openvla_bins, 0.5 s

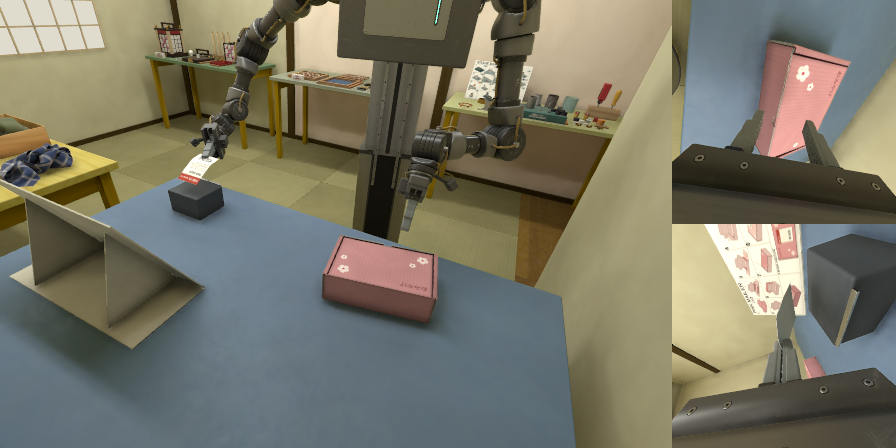R -409 -211 1058, 2 68 -74, 2 74 68, 0. L 176 5 848, -29 96 -1, -18 -7 -98, 55. Base. Camera 586, 6 -83 -55

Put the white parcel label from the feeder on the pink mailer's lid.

131 115 113 104 120 138 0 128 128 128 128 128 128 127 128 128 128
